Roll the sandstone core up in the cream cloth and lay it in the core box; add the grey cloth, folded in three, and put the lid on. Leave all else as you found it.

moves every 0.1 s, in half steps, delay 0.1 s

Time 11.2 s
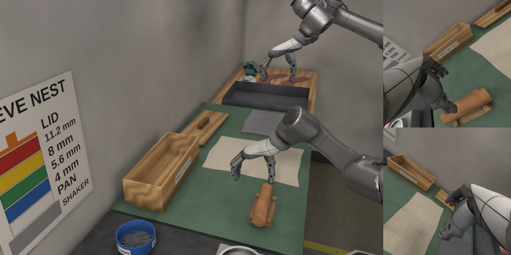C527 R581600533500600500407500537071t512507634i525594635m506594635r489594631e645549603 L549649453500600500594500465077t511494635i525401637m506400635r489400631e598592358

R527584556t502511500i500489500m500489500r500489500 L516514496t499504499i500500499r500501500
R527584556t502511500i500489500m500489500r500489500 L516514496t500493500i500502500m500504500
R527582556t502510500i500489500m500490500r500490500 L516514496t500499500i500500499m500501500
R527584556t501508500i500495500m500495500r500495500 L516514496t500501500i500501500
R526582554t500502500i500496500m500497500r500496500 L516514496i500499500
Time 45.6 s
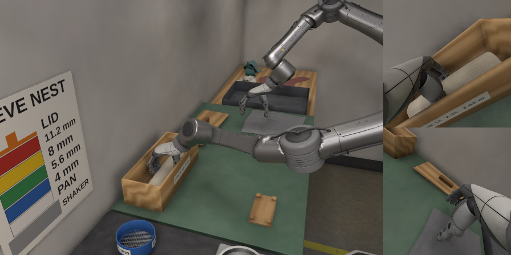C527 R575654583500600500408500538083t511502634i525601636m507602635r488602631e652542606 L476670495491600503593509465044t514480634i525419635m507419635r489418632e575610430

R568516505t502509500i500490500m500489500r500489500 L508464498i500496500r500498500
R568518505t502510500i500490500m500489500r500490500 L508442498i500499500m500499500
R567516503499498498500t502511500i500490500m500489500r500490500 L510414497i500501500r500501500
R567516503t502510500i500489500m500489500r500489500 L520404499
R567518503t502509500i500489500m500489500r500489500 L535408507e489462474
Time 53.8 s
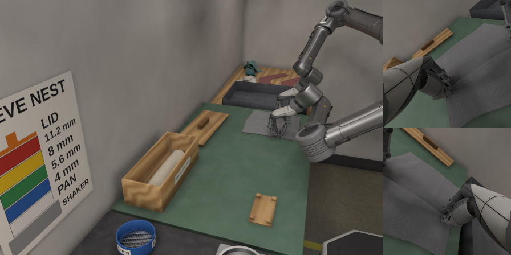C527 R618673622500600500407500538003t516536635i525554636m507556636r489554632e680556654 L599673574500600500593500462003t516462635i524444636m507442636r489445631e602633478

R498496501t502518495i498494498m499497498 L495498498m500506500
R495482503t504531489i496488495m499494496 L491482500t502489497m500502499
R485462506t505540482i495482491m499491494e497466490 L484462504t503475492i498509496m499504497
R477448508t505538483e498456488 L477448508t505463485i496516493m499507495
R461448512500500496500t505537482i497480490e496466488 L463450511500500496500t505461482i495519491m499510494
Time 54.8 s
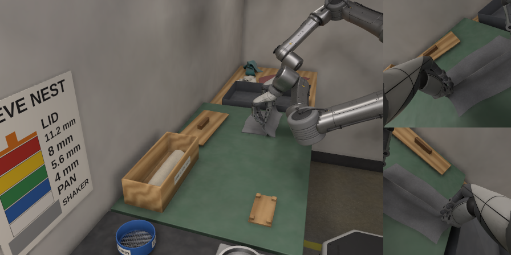C527 R598661630514599495409515537000t517540635i525554636m507554635r489551632e674549649 L578661582514599494592484463000t517459635i525444636m506444635r489449631e596619486

R440512523493500488500t504535483 L438510524495500487500t505463482
R441518522494500489500t504535483 L440518520495500487500t505463482
R451526519494500489500t504535483 L450524517496500488500t505463482
R463530515495500487500t504536483 L460528514496500488500t505463482
R472530510496500488500t504536483 L470528511497500490500t505463482
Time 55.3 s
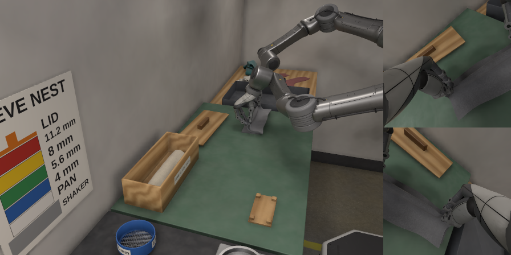C527 R583666636528595489412530536000t517540635i525554636m507554635r489551632e665564646 L564666588528595489588470464000t517459635i525445636m506445635r489449631e597613497

R479526507495500491500t504536483 L476524506496500493500t505463482
R490514503t504536483 L488514499498500496500t505463482
Rt504536483 L499504498t505463482
Rt504536483 Lt505463482
Rt504535483 Lt505463482
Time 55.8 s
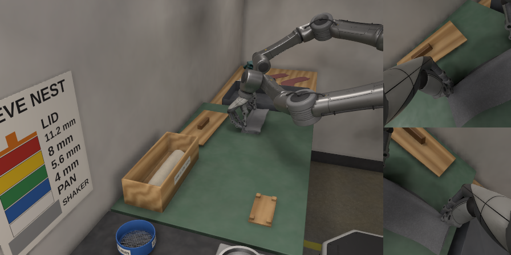C527 R580670637531594487413534535000t517540635i525554636m507554635r489551632e662570645 L561670589532594487587466464000t517459635i525445636m506445635r489449631e599612502

Rt504535483 Lt505463482
Rt504536483 Lt505463482
R501500497t504536483 Lt505463482
R500498496t504536483 L500498496t505463482
Rt504536483 Lt505463482
Rt504536483 Lt505463482
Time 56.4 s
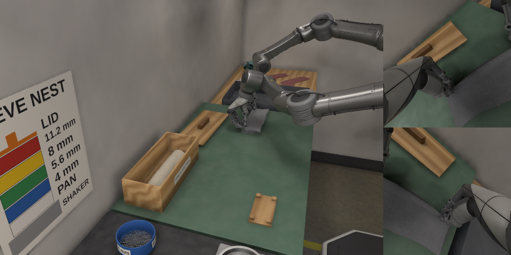C527 R580670637531594487413534535000t517540635i525554636m507554635r489551632e661570644 L560670589532594487587466464000t517459635i525445636m506445635r489449631e599612502

Rt504536483 Lt505463482
Rt504535483 Lt505463482
Rt504531485i496483492m499494496r500503500 Lt504467485i496517492m500507496r500497500
R499498498t500512495i499500499m500507500r500512501 L499498498t501487494i499501498m500494499r499488501
R497498499t497488500i501517501m500519501r500522501 L497498499t498511499i501483500m500484501r500477501
R497498499t497479500i502524500m500523501r500525500 L497498499t497521500i503477500m500480501r500474501
R497498499t496476500i500524499m500518500 L499498498t496525500i501478499m500484500r500484499
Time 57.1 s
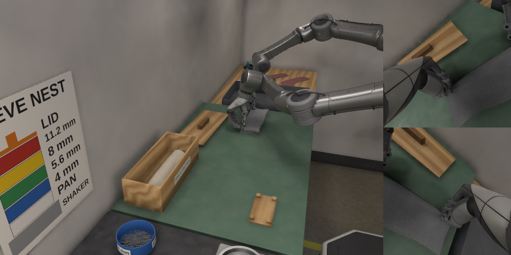C527 R579670638531594487413534535012t516538634i525563636m507567635r489567633e661570644 L560670589532594487587466464010t517461634i524436636m506434635r489432632e599612502

Rt498488500i500513499m500510500r500509499 L499498498t498514500i500488499m500488500r500491499
R499488498i500504499 L499488498t499504500i500497500m500494500
R499470498t500501500i500499500 L501470497t500499500
R504462495502500504500r500501500 L504464495502500504500i500501500
R514468493505500509500 L514468493503500510500e489494483
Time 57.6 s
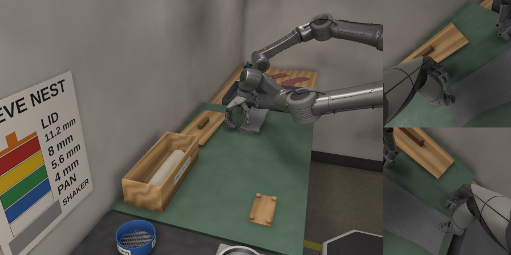C527 R578666638531594487413534535045t514520634i525581635m507581636r489581632e662567645 L559667590531594487587466464044t514480634i525419636m506419635r489419632e598610502

R522480491508500516500 L523480488507500517500e486508469
R529490487509500522500 L529492487509500522500
R533498485511500526500e513452500 L533502485511500526500
R535502484511500526500e507460496 L536504486511498526500
R532504483509500522500e511482503 L531506486509498522500
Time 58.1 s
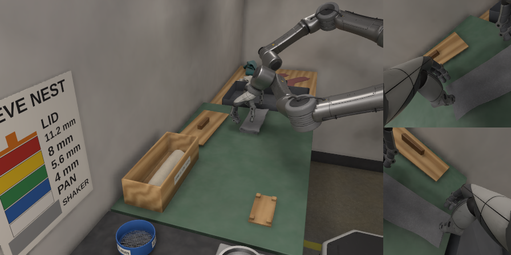C527 R584664636512599495408513537044t514521634i525580635m507581636r489581632e668554646 L565664587512599495592487463043t514479634i525420635m506419635r489419632e596616490

R526504489508500519500e515502510 L524506490508500519500
R516500492504500512500 L517504493506500511500
R507500496502500504500 L507500496502500504500
hold
R500498496
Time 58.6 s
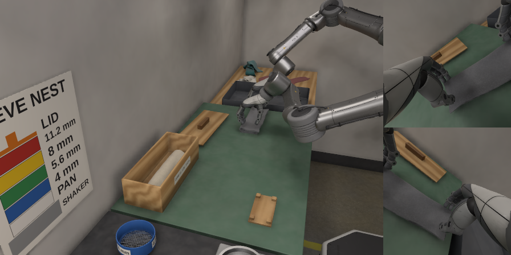C527 R588664634500600499407500537044t514521634i525580635m507581636r489581632e671554649 L569665586500600500593500463043t514479634i525420635m506419635r489419632e596620487

hold
L503498496
hold
R503496496 L503498496
L503496496
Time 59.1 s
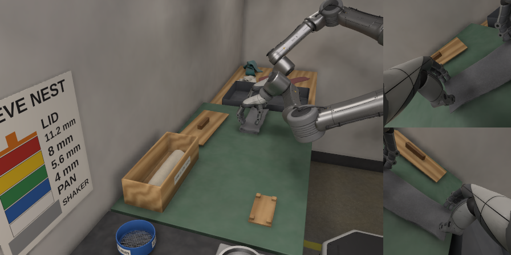C527 R588664634500600500407500537044t514521634i525580635m507581636r489581632e671554648 L569665586500600500593500463043t514479634i525420635m506419635r489419632e596620487

hold
hold
hold
R505514497 L504514498500502500500
R510530497501502502500 L504530500
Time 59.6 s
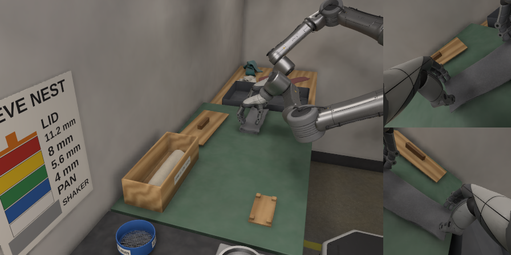C527 R588665634500600500407500537044t514521634i525580635m507581636r489581632e671554648 L569665586500600500593500463043t514479634i525420635m506419635r489419632e596620486

R508534498 L503534501501502502500
R506530499 L502528499
R504524498 L503524496
R503520496 L503520496
R503516496 L503516496
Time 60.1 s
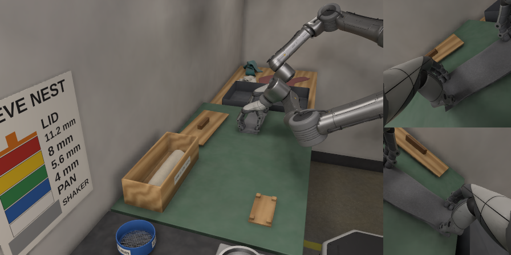C527 R589672634499600500408499538043t514521634i525580635m507581635r489581632e670560649 L569672586499600500592501462043t514479634i525419635m506419635r489419632e599624486

R504514498 L501514497
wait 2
Rt500500501i500499500m500499500r500498500 Lt500499500i500501500m500501500r500502500
Rt501504500i500495500m500496500r500494500 Lt501496500i500504500m500504500r500505500
Lr500505500
Rt501505500m500496501r500494500 Li500504500r500505500
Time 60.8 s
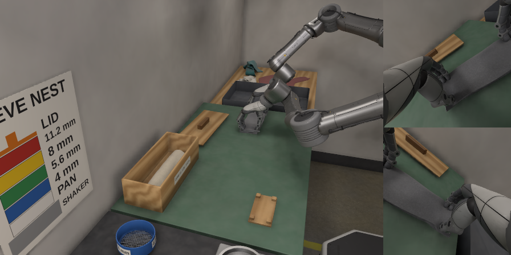C527 R589672634499600500408499538041t514522634i525578635m507579635r489578632e670561649 L569673586499600501592501462041t514479634i525421635m506421635r489422631e599624487

Ri500495500m500496501r500494500 Lt501496500i500504500m500504501r500505500
Ri500495500m500496500r500494500 Li500504500r500505500
Rt501505500i500495500m500495500r500494500 Lt501496500i500504500m500504500r500505500
Ri500495500m500496500r500494500 Lt501496500i500504500m500504500r500506500
Rt501505500i500495500m500496501r500494500 Lt501495500i500504500m500504500r500506500
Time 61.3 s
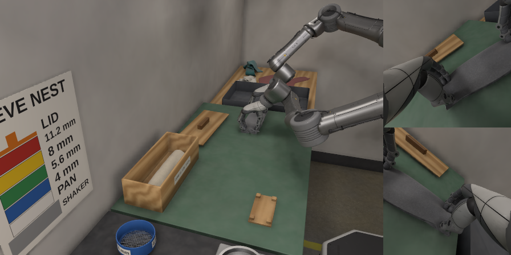C527 R589672634499600500408499538031t514525634i525572636m507572635r489568632e670561649 L569673586499600501592501462034t514476634i525426635m506427635r489430632e599624487

Rt501506500i500495500m500496501r500494499 Li500504500m500504501r500506500
Rt501506500i500494500m500496501r500493499 Lt501495500i500504500m500504501r500506500
Rt501506500i500494500m500496500r500494500 Lt501495500i500504500m500504500r500506500
Rt501507500i500494500m500495500r500495500 L501512497499500498500t501495500i500504500m500504500r500506499
Rt501507499i500494499m500496500r500495500 Lt501494500i500504500m500504500r500506499
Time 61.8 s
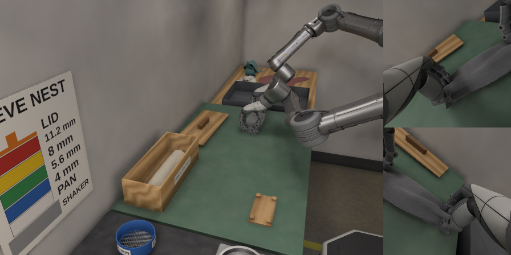C527 R589672634499600500408499538020t515529635i525565636m507565635r489560632e669561649 L569672586499600501592501461024t515473634i525432635m506433635r489439632e599624487

Rt500502499i500493499m500496500r500494500 Lt501493500i500504500m500504501r500506500
Ri500494499m500496500r500494500 Lt500498499i500505500m500504500r500505500
Ri500494500m500496501r500494499 Lt500498499i500505500m500505500r500506500
Ri500500499m500496501 Li500505500m500505500r500505499
Ri500501500m500495500 Li500506500m500505500
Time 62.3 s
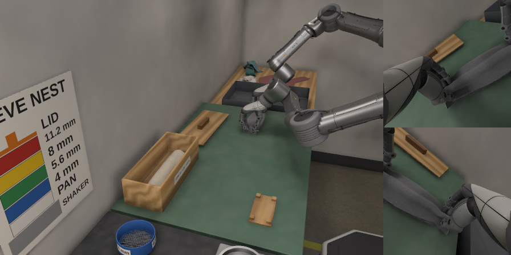C527 R589672634499600500408499538015t515528634i525560636m507560636r489553632e669561649 L569672587499600501592501461019t515473634i525437636m507438635r489446632e599624487

Rm500497500 Li500506500m500505500
Rt501515497i499491498m499497498r500501500 Li500506500m500499500
Rt503527491i497484494m499493496 Li500507499m500499500
Rt504537486i496479491m499490495 Lt501490499i499505498m500503499r500500499
Rt504534487r500499500 Lt502477494i498511495m499507498
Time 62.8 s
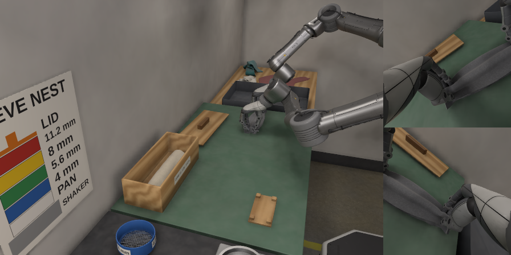C527 R589673634499600500408499538007t516534633i525556635m506559635r488554632e669561649 L569672586499600501592501462015t515473634i525443636m507440635r489447631e599624487

Rt503532487 L503514496t504466488i496517491m499510496
Rt504532486i495483492m499489495r500497500 Lt504464486i496519491m499511496r500501501
R504510498t504533486i494482492m499488495 L502510495t504466487
R504494498t504533486 L500492496t504467487r500502500
R504472500t504533486i496481491m500488495 L500470496t504467486i497520491m500511495e488482499
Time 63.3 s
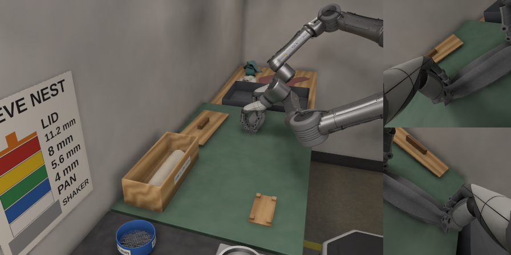C527 R589672634499600500407499538006t516535633i525556635m506558635r488552632e669561649 L570672586499600501592501461006t516466634i524444635m506442635r489447632e599624487

R504442500t504534486i495480491m500487495 L502442495t504466486i496521491m500512495e482468500
R505418497t504534485 L502418495t504466486i496522491
R503400492t504535485 L503402492t504466486m499512495
R498394488t504536485i495480491m499487494e517434489 L499394489t504465485i493521490m499514494
R483402468t504536485 L484404470t504464485
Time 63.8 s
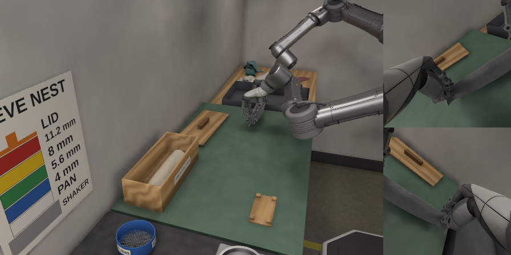C527 R589650633499600500408499538005t516534634i525554636m506557636r488552632e676545649 L569650585499600501592501462004t516465634i526447635m508443636r489448631e593614486

R467422445500500500500t504536485i495480491 L467422445500500500500t504464485m498514494
R453452423503500501500t505537484i495479490m501486493 L455454422501500502500t505463485e475476434
R445478409504498503500t505537484 L447480408502498504500t505463484e480486418
R443494404502498504500t505538484 L443494404t505463484m497514493
R444496405t505538484 L445498404499498503500t505463484m497515493
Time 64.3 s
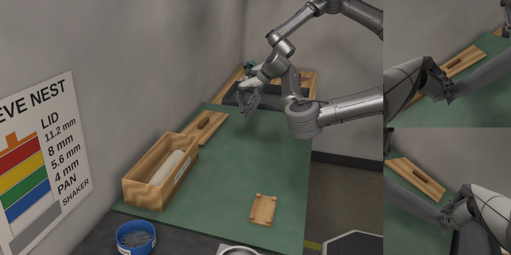C527 R576639613497600501407497538005t516534635i525553635m510556636r488552632e664539638 L557639565497600502593503463003t516465634i526448635m508444637r489448631e588608467

R446498406502498504500t505538484 L446498406500498504500t505463484
R444498407t505538484i494479490e428514432 L446498406t505463484
R444500405501498506500t505538484e433516429 L445500404502498504500t505463484e505492414
R444498405501496506500t505539484e439520431 L445500404t505463484e508488417
R444498407t505539483m496485493 L445500404501498502500t505463484e513492421
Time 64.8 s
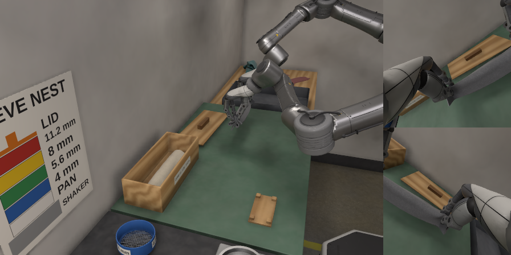C527 R560639587494600502407494536005t516534635i525552635m510556636r488552632e646542620 L541639539494600502593506464002t516465634i526448635m503445637r489449631e588607443

R446498411502498504500t505540483 L448498410502498504500t505463484e515492429
R455498422503498505500t505540483 L456498421500498504500t505463484e514490441
R464498440t505540483 L465498437t505463484e511490456
R481498469t505540483 L482498466t505463484
R497498495t505540483 L498498492501500502500t505463484
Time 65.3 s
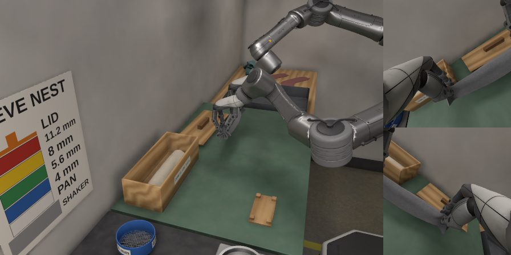C527 R548639569493600504407492535004t516534635i525552635m510556637r488552632e637546606 L530639520492600503593508465002t516464635i527447635m503445637r489449631e592604429

Rt505540483 Lt505463484
R505498504t505540483 Lt505463484
Rt505540483 Lt505463484
Rt505540483 L502498499t505463484
Rt505540483 L501498502t505463484
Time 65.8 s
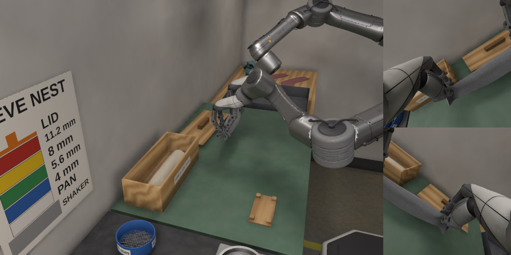C527 R548639569492600504407491535004t516534635i525552635m510556637r488552632e636546605 L530639520492600503593509465002t516464635i527447635m503445637r489449631e592604427

R503500505t505540483 Lt505463484
Rt505540483 Lt505463484
Rt505540482 Lt505463484
Rt505540482 L503498501t505463484
Rt505540482 Lt505463483
Rt505540482 Lt505463483
Rt505540483 Lt505463483 B500501500
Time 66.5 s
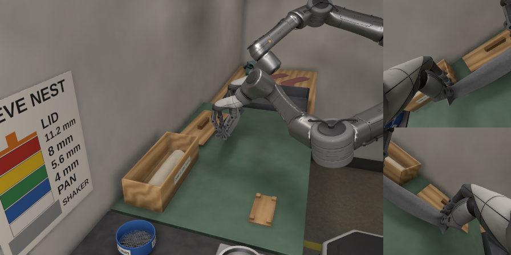C527 R548639569492600504407491535004t516534635i525552635m510556637r488552632e636546605 L530639520492600503593509465002t516464635i527447635m503445637r489449631e592604428

Rt505540483 Lt505463483 B502507500
Rt505540482 Lt505463483 B505518500
Rt505540482 Lt505463483 B509529500
Rt505540482 Lt505463483 B512539500
R498500492t505540482 Lt505463483 B514547500
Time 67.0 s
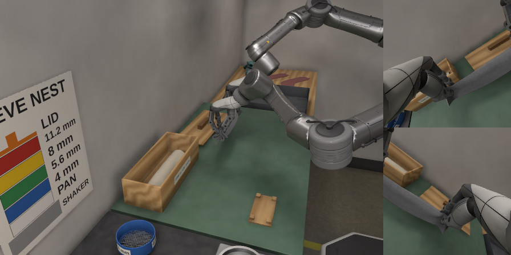C527 R544639564492600503407491535004t516534635i526552635m510556637r488552632e632547599 L526638516491600503593509465002t516464635i527447635m503445637r489449631e587605422

Rt505540482 Lt505463483 B516554500
Rt505540482 L504496498t505463483 B517558500
Rt505540482 Lt505463483 B518561499
Rt505540482 Lt505463483 B519561500
Rt505540482 Lt505463483 B518559500
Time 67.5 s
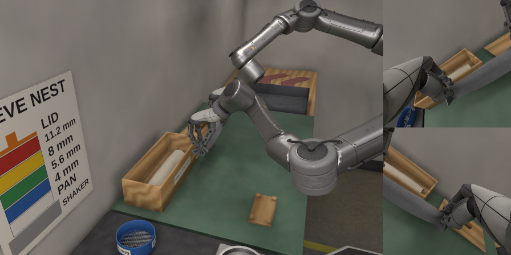C527 R522639536492600504407491535004t516534635i526552635m510556637r488552632e608546569 L504639488492600503593509465002t516464635i527447635m503445637r489449631e563604392

Rt505540482 Lt505463483 B516555500
Rt505540482 Lt505463483 B514549500
Rt505540482 Lt505463483 B512541500
Rt505540482 Lt505463483 B510532500
Rt505540482 Lt505463483 B507522500
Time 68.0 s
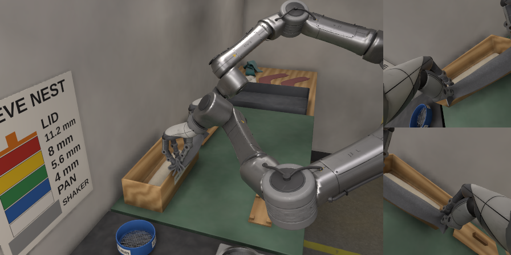C527 R504639514492600504407491535004t516534635i526552635m510556637r488552632e592546549 L486639465492600504593509465002t516464635i527447635m503445637r489449631e547604372

Rt505540482 Lt505463483 B503511500
Rt505540482 Lt505463483
Rt505540482 Lt505463483
Rt505540482 Lt505463483
Rt505540482 Lt505463483
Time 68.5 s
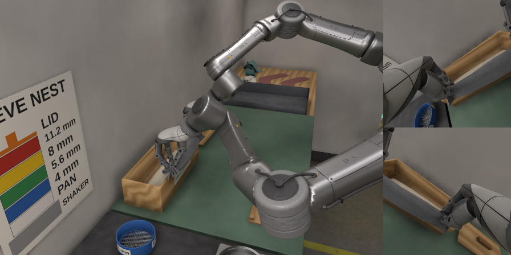C527 R502639512492600503407491535004t516534635i526552635m510556637r488552632e590546547 L484638463491600503593509465002t516464635i527447635m503445637r489449631e545604370

Rt505540482 Lt505463483
Rt505540482 Lt505463483
Rt505540482 Lt505463483
Rt505540482 Lt505463483
Rt505540482 Lt505463483
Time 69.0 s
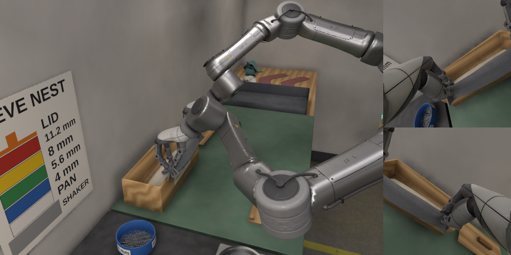C527 R502639511492600504407491535004t516534635i526552635m510556637r488552632e590546546 L483639462492600503593509465002t516464635i527447635m503445637r489449631e546604370

Rt505540482 Lt505463483
R501498502t505540482 L500498500t505463483
R482498509t505540482 L482498509t505463483
R461498521t505540482 L461496521t505463483
R440502532t505540482 L438500533t505463483
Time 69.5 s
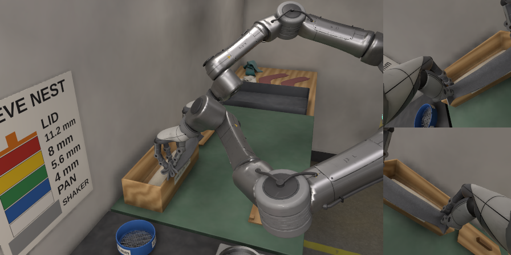C527 R499639512492600504407491535004t516534635i526552635m510556637r488552632e589549546 L480639464492600503593509465002t516464635i527447635m503445637r489449631e544604373

R427508536498500501500t505540482 L425506537500502500500t505463483
R445530529t505540482 L442530528t505463484
R473554514499500503500t505540482 L472554515t505463484
R493564504t505540482 L493564504t505463483
R502564499t505540482 L503564501t505463483e508532511
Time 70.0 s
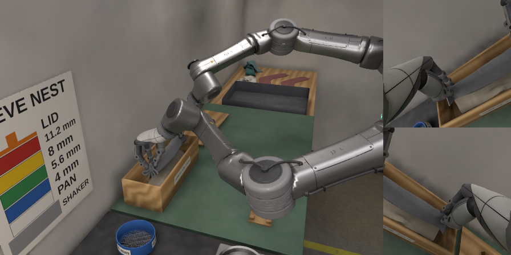C527 R485648519493600503407492536004t516534635i526552635m510556637r488552632e585564543 L466648470493600503593508464002t516464635i527447635m503445637r489449631e543608384

R504554498t505540482 L504556500t505463483
R504540503t505540482 L503538501t505463483
R505522502t505540482 L505520502t505463483
Rt505540482 L505506502t505463483
Rt505540482 Lt505463483
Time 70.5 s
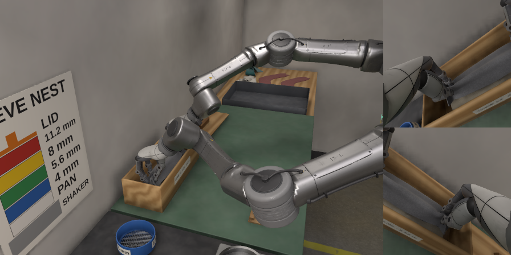C527 R485659519492600503407492536004t516534635i525552635m510556637r488552632e584570541 L466659470492600503593509464002t516464635i527447635m503445637r489449631e544612385

R503498501t505540482 Lt505463483
Rt505540483i494481491r500500499 Lt505463484
Rt503529489i497492496m497495496r500508501 Lt503473489i496510495m502507495r500495501
Rt499503498i500514502m498514500r500521502 L503498501t500493497i499491501m503492498r500486501
R505496502t497482500i500529502m499527499r500530500 L504496500t498510499i500479500m502484498r500474501
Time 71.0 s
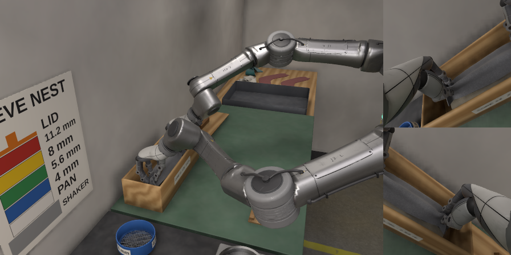C527 R485659518492600503407492536006t516535635i525554636m509558637r488556632e584571541 L466659470492600504593509464003t516464634i527446636m504444637r489446631e544612385

R505494502t496474500i500531500m499529499r500529499 Lt498515500i500477500m502480499r500480501
R504494500t496476499i498522498m498519498r500518498 L503494501t497518500i498479498m501481499r500490499
R506492499t499491499i499512498m498509499 L504490500t499508500i498491499m501490500r500495499
R506472499t500499499i500504499m499502499 L504470500t500502500i499499500m500498500r500496499
R507448501t500502500 L506446499
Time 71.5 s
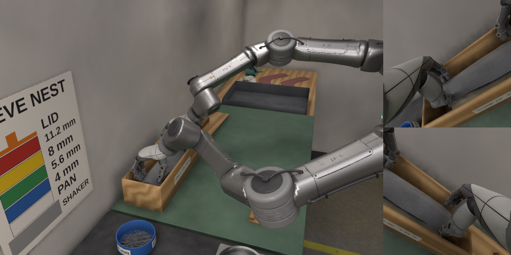C527 R485658519492600503407491536061t512511634i524587635m506588635r488588631e584569541 L466658470492600503593509464043t514479634i525419635m507420635r489424631e544612384

R512432514 L518430491t500499500
R518430534 L534430482499500498500
R528454562 L559456467498500496500e505480454
R538484589 L581482448497500495500e516488433
R541500603 L591498441496500493500
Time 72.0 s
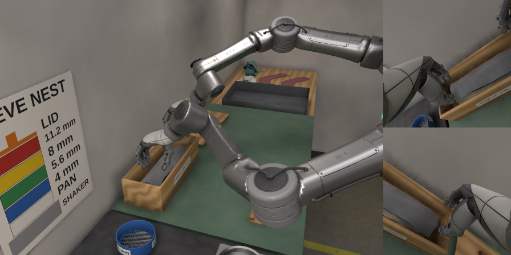C527 R489643528491600503407491536060t512513634i525589635m506589635r488589631e591557554 L476643464493600503593508464040t514478634i525421636m507421635r489420631e545605372

R541504603 L593502440496500493500
R542510602500502500500 L593502440496500493500
R541514600500504500500 L591500441498500492500
R541518600500504500500e538514550 L581502448498500492500e528484442
R541522600500504500500e536518547 L564502459496500493500e521484458
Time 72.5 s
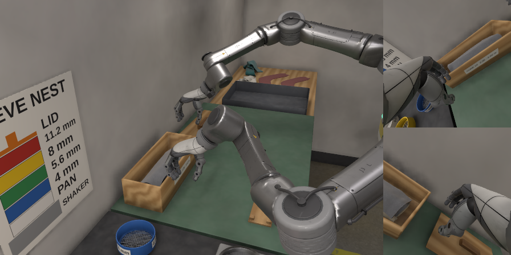C527 R500646557492600503408491537060t512513634i525589635m506589635r488589631e603558572 L500643448497600501593503464040t514478634i525421636m507421635r489420631e554604351

R541526598500504500500e535524545 L538502478
R541530598500506500500e536528542 L514500493
R539528599500506500500e534530539
R540528597500504500500e535530536
R537522582498504501500e529528530
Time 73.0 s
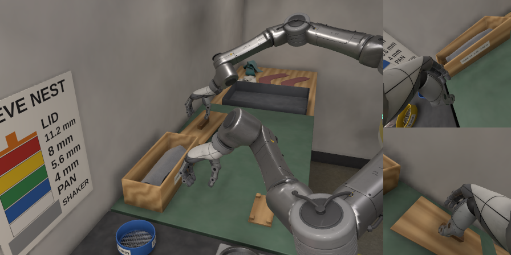C527 R510654584492600504409491541060t512513634i525589635m506589635r488589631e614563584 L507644444499600500593501464040t514478634i525421636m507421635r489420631e556603348

R529516564500504500500e526528523
R517508536
R507502510
hold
L502498499
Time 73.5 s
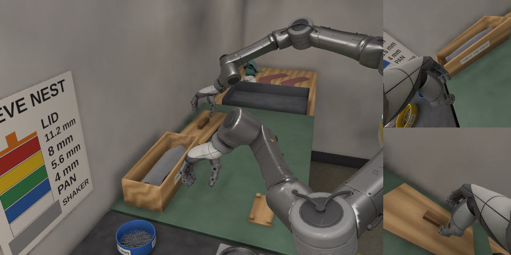C527 R515657596492600504410491543060t512513634i525589635m506589635r488589631e618566587 L507644444500600500593500464040t514478634i525421636m507421635r489420631e556603348

hold
hold
hold
R503498496
hold
hold
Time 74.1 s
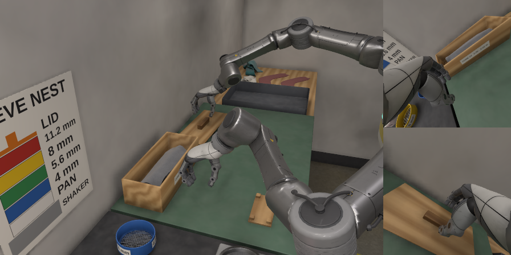C527 R515657595492600504410491543060t512513634i525589635m506589635r488589631e617566587 L507644444500600500593500464040t514478634i525421636m507421635r489420631e556603348

hold
R504512498t501503500i500497500m500497500r500497500
R506528499t501507500i500493500m500494500r500493500
R506538499t502510500i500490500m500491500r500490500
R504540500t502511500i500489500m500489500r500489500
R504532498t502510500i500489500m500489500r500489500
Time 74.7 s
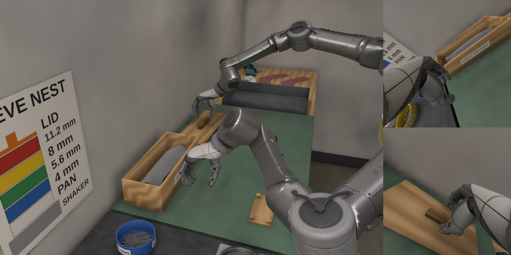C527 R515664595492600504410491543044t514521634i525581635m506582635r488581631e616571586 L507644444500600500593500464040t514478634i525421636m507421635r489420631e556603348

R504520498t501509500i500489500m500489500r500489500
R504512498t501509500i500489500m500489500r500489500
R504506498t501509500i500495500m500490500r500495500
Rt501508500i500499500m500495500r500500499
R504502498t500504498i499496498m500499499r500498499
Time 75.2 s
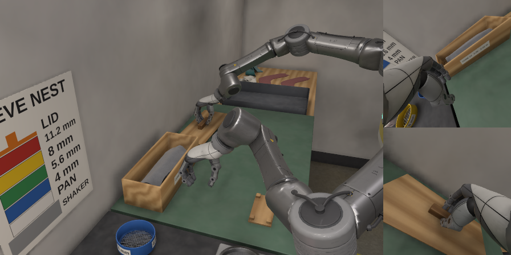C527 R515668596492600504410491543019t515532635i525567636m506567636r488567632e615573586 L507644444500600500593500464040t514478634i525421636m507421635r489420631e556603348

R504502498498500501500t501517494i498488496m500496497r500496499
R504504498t503528488i498482493m500491495r500496499
Rt503531487i498481493r500495499
R504500498t503531487m500491496
R503486496t503531487
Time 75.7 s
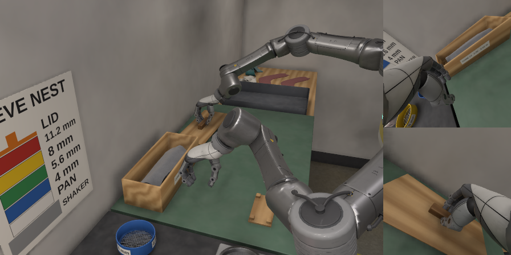C527 R515669596492600503410491543016t516534634i526566635m507567635r488567631e615573586 L507644444500600500593500464040t514478634i525421636m507421635r489420631e556603348

R501466493t503530487r501495498
R495438482t503531487r501494498
R492416468t503531487
R489404458t503531487r500495498
R486404456t503531487
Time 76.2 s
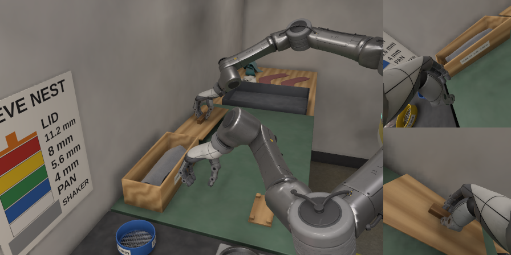C527 R514658592492600503410491543016t516534634i526565635m507566635r489567631e616566586 L507644444500600500593500464040t514478634i525421636m507421635r489420631e556603348

R488418464t503531487e493458486
R492438472t503531487e491470487
R499466485t503531487e491488491
R502486495t503531487
Rt503531487
